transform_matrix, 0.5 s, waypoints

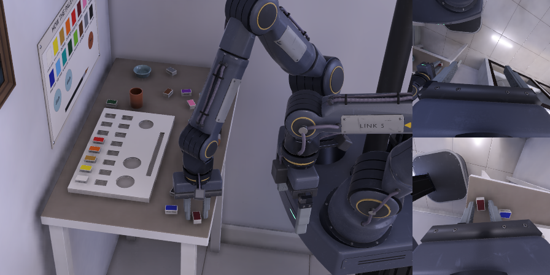R 397 -11 22, 0 0 -100, 100 -5 0, 32. L 261 242 269, 0 0 -100, 0 100 0, 110. Base. Camera 643 1154 1209, -17 -76 -62, -98 20 3
right matrix: 0.055 0.998 -0.003 0.397 0.998 -0.055 -0.003 -0.011 -0.003 -0.002 -1.000 0.022; gripper: 0.032
left matrix: -1.000 0.000 -0.002 0.261 0.000 1.000 0.000 0.242 0.002 0.000 -1.000 0.269; gripper: 0.110
base: 0.000 0.000 0.000

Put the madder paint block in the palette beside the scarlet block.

right matrix: 0.055 0.998 0.000 0.397 0.998 -0.055 0.004 -0.011 0.004 0.000 -1.000 0.018; gripper: 0.003
